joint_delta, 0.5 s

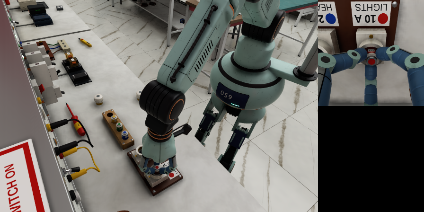R joints 0 45 78 0 49 -42, 581 -1 66, 0 0 -100, 74 67 0, 15, tips 0 -15 145, 14 8 146, -14 8 146. Torso joints 278. Base. Camera 856 199 607, -60 -45 -67, -64 77 5

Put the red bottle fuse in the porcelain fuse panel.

R500501499500500500504t500496500i503501500m497502500
